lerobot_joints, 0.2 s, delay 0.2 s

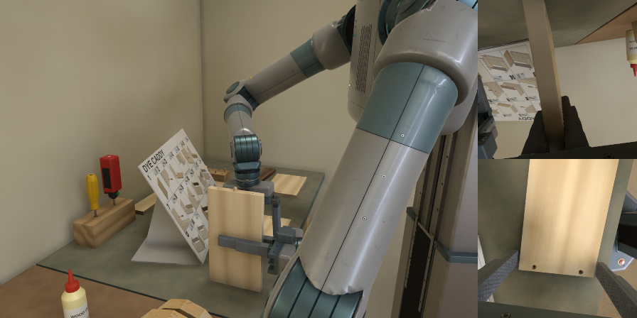R joints 59 29 -107 121 54 -77 -155, 350 -91 32, -8 2 -100, -96 27 8, 128. L joints 31 30 -117 114 -74 -94 106, 404 62 119, 96 -27 0, 27 96 0, 15. Torso joints 866. Base. Camera 318 790 538, 7 -95 -30, -100 -8 0
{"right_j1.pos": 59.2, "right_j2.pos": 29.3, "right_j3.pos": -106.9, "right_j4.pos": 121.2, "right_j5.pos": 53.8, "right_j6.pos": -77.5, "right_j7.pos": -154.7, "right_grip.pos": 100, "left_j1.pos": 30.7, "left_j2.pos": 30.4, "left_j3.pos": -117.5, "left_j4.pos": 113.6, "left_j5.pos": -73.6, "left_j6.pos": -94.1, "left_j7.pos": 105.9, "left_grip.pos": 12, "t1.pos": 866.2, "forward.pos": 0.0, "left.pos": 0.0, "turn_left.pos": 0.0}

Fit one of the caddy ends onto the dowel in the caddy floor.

{"right_j1.pos": 58.5, "right_j2.pos": 28.9, "right_j3.pos": -107.3, "right_j4.pos": 120.8, "right_j5.pos": 52.8, "right_j6.pos": -77.2, "right_j7.pos": -154.4, "right_grip.pos": 100, "left_j1.pos": 30.8, "left_j2.pos": 30.4, "left_j3.pos": -117.5, "left_j4.pos": 113.6, "left_j5.pos": -73.5, "left_j6.pos": -94.1, "left_j7.pos": 105.8, "left_grip.pos": 0, "t1.pos": 866.2, "forward.pos": 0.0, "left.pos": -0.1, "turn_left.pos": 0.0}
